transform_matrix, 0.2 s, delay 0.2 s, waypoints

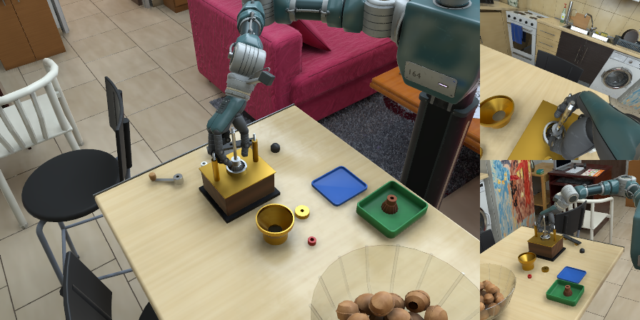R 568 -183 126, 4 36 -93, 99 -13 -1, 33, tips 15 23 124, 24 71 125, 6 71 125, -10 40 65, -21 39 59. Camera 1013 424 796, -45 -59 -67, -76 65 -7
matrix: 0.127 0.991 0.039 0.568 0.925 -0.133 0.356 -0.183 0.358 -0.009 -0.934 0.126; gripper: 0.033; thumb: 0.015 0.023 0.124; index: 0.024 0.071 0.125; middle: 0.006 0.071 0.125; ring: -0.010 0.040 0.065; little: -0.021 0.039 0.059

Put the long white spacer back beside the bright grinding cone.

matrix: 0.125 0.991 0.041 0.567 0.927 -0.131 0.350 -0.183 0.352 -0.006 -0.936 0.183; thumb: 0.014 0.023 0.124; ring: -0.010 0.041 0.066; little: -0.021 0.040 0.058
